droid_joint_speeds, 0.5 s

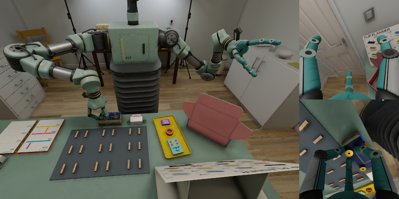R joints 97 48 -115 132 104 -86 -3, 361 -213 62, 0 0 -100, -37 93 0, 29, tips 0 -22 146, 19 11 146, -20 11 147. L joints 12 48 43 141 76 -97 143, 438 488 394, 98 17 -7, 17 -98 7, 142, tips 0 82 147, 71 -41 147, -71 -41 147. Torso joints 352. Base. Camera 914 -15 627, -76 10 -64, 12 99 1

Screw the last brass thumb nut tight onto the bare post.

[-0.14, 0.04, 0.18, 0.01, 0.03, -0.14, -2.05, 0.80, 0.000, 0.000, 0.000, 0.000, 0.000, 0.000, 0.000, 0.000, 0.000, 0.00, 0.00, 0.00, 0.00, 0.00, 0.00, 0.00, 0.00, 0.000, 0.000, 0.000, 0.000, 0.000, 0.000, 0.000, 0.000, 0.000, 0.000, 0.000, 0.000, 0.000]
